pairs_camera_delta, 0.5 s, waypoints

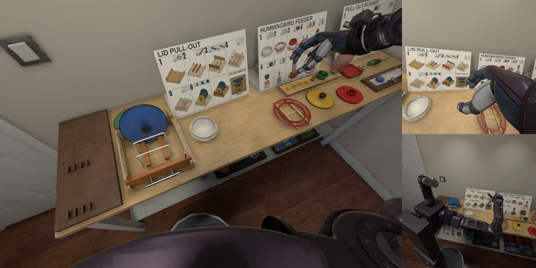R 270 -197 447, -50 44 74, 5 -85 53, 41, tips 12 12 104, 20 66 106, 5 66 105, -9 33 55, -18 33 50. Base. Head -5 58. Camera 622, 0 -54 -84

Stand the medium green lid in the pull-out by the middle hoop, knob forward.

position x=+0 y=+0 z=+1 rotation rx=+0.0 ry=+0.1 rz=-0.2 grip=-1 thumb thumb_x=+0 thumb_y=-1 thumb_z=+0 index index_x=+0 index_y=+0 index_z=+0 middle middle_x=+0 middle_y=+0 middle_z=+0 ring ring_x=+0 ring_y=+0 ring_z=+0 little little_x=+0 little_y=+0 little_z=+0 | base forward=+2 left=-12 turn_left=+10.8 | head pan=-0.2 tilt=+0.0
